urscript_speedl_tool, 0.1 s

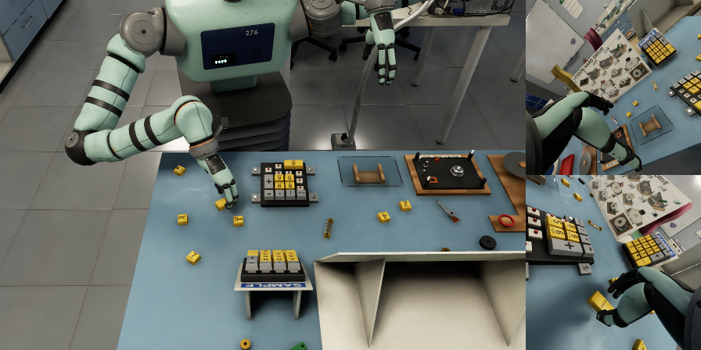R -90 746 642, 1 100 0, 55 -1 -84, 32, tips 13 17 105, 18 62 105, 3 62 105. L 241 509 806, 0 100 0, -24 0 97, 81, tips 13 10 103, 18 -89 104, 3 -90 105. Base. Camera 1575, 0 72 69, 100 0 0

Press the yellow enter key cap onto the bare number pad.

speedl(in_tool([0.009, 0.006, 0.002, -0.16, 0.02, 0.08]), a=5) # right
rq_move(152) # right
set_thumb([0.000, 0.000, 0.000]) # right
set_index([0.000, 0.000, 0.000]) # right
set_middle([0.000, 0.000, 0.000]) # right
speedl(in_tool([0.000, 0.000, 0.000, 0.00, 0.00, 0.00]), a=5) # left
rq_move(0) # left
set_thumb([0.000, 0.000, 0.000]) # left
set_index([0.000, 0.000, 0.000]) # left
set_middle([0.000, 0.000, 0.000]) # left
set_base([0.000, 0.000, 0.00])
